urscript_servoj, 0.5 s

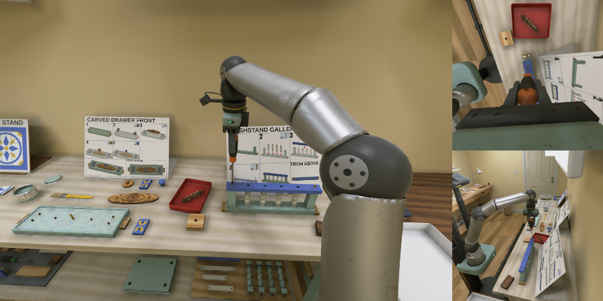R joints 16 26 54 66 -21 97 -52, 535 152 290, 0 0 -100, 99 -12 0, 31. Torso joints 408. Camera 22 153 583, 86 3 -52, 4 -100 0
servoj([0.2788, 0.4552, 0.9350, 1.1449, -0.3620, 1.7001, -0.9014])
rq_move(182)
set_torso([0.408])

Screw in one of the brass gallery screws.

servoj([0.1497, 0.4065, 0.6961, 1.1437, -0.2557, 1.6751, 0.1957])
rq_move(204)
